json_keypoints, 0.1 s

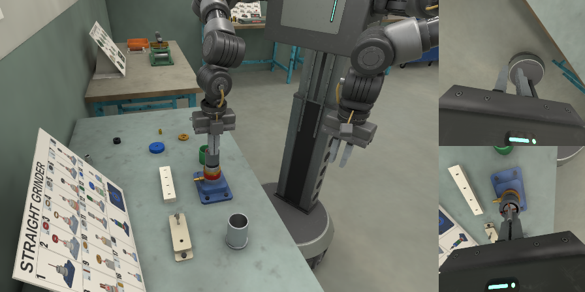R 592 6 155, 0 0 -100, -84 54 0, 2. L 422 298 181, 0 0 -100, -1 -100 0, 17. Base. Camera 1064 463 607, -61 -56 -55, -69 73 2
{"right": {"points": [592.7, 5.7, 275.0, 601.8, -0.1, 155.0, 583.0, 11.8, 155.1]}, "left": {"points": [421.6, 297.8, 301.4, 421.6, 279.1, 181.4, 422.0, 316.6, 181.4]}, "base": [0.0, 0.0, 0.000]}

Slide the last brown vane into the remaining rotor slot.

{"right": {"points": [592.4, 5.7, 275.2, 607.9, -4.1, 155.2, 576.4, 15.8, 155.3]}, "left": {"points": [421.7, 297.8, 301.3, 421.6, 279.1, 181.3, 422.1, 316.6, 181.4]}}
